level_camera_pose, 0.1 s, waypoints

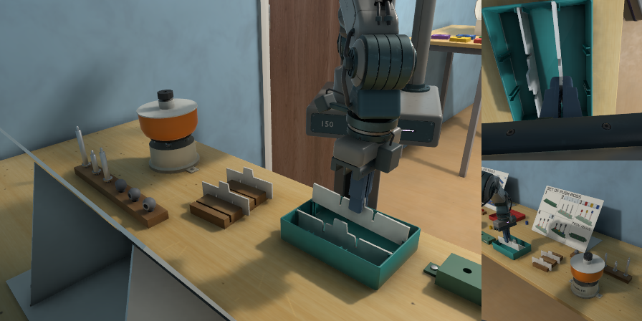R 169 338 539, -4 100 5, 73 0 68, 2. Camera 410, -2 43 90, 100 5 0
R542585385496600505573500568002

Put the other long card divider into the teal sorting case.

R542589385499600500573500568000
